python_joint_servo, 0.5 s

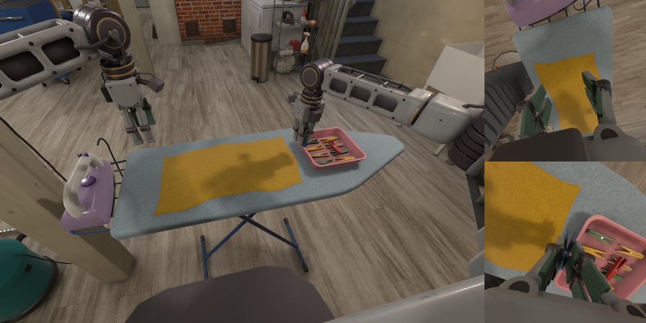R joints 83 54 -85 82 86 -89 20, 646 -361 965, -1 0 -100, 14 -99 0, 15. L joints 100 36 -89 89 -82 97 -34, 607 137 1109, 1 0 -100, 100 5 1, 69. Torso joints 358. Camera 107 -19 1445, 69 -15 -71, -22 -98 0
right.servo_j([1.455, 0.934, -1.480, 1.426, 1.507, -1.561, 0.344])
right.gripper.move(0.015)
left.servo_j([1.752, 0.634, -1.547, 1.558, -1.436, 1.689, -0.590])
left.gripper.move(0.069)
torso.move(0.358)

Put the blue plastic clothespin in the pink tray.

right.servo_j([1.445, 1.065, -1.479, 1.409, 1.517, -1.549, 0.346])
right.gripper.move(0.009)
left.servo_j([1.748, 0.634, -1.550, 1.557, -1.438, 1.686, -0.592])
torso.move(0.360)
